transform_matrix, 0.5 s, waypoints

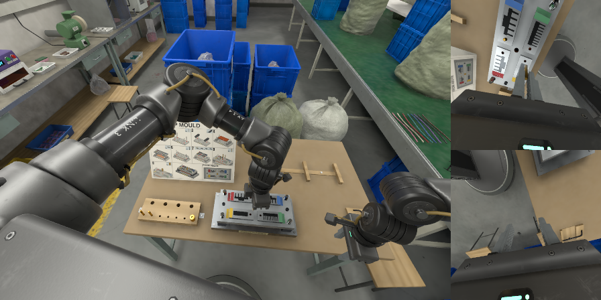R 363 -279 185, 0 0 -100, 100 9 0, 52. L 418 2 201, 0 0 -100, -94 -33 0, 7. Base. Camera 125 22 801, 63 19 -76, 29 -96 0
right matrix: -0.087 0.996 -0.002 0.363 0.996 0.087 -0.001 -0.279 -0.001 -0.002 -1.000 0.185; gripper: 0.052
left matrix: 0.333 -0.943 -0.004 0.418 -0.943 -0.333 0.004 0.002 -0.005 0.002 -1.000 0.201; gripper: 0.007
base: 0.000 0.000 0.000

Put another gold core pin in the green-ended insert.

right matrix: -0.088 0.996 0.000 0.363 0.996 0.088 -0.001 -0.279 -0.001 0.000 -1.000 0.185
left matrix: 0.332 -0.943 0.000 0.426 -0.943 -0.332 -0.003 -0.032 0.003 0.001 -1.000 0.167; gripper: 0.000
